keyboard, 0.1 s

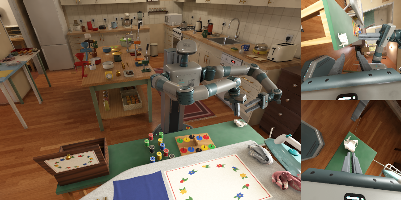R 596 728 927, 31 95 -7, 61 -25 -75, 7. L 724 754 1029, -91 31 -27, -30 -95 -7, 50. Base. Camera 1633, -2 54 84, 100 3 0

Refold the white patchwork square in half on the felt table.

R> z2 L> a1 f11
